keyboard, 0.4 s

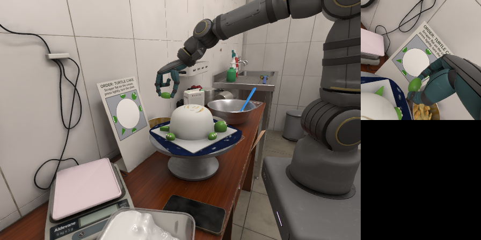R -51 133 600, -13 99 -7, -97 -11 22, 17, tips 13 19 104, 12 60 106, 6 37 56. Base. Camera 1182, -1 35 94, 100 3 0

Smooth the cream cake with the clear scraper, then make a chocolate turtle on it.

> d103 f29 w15 k2 e23 l3 x15
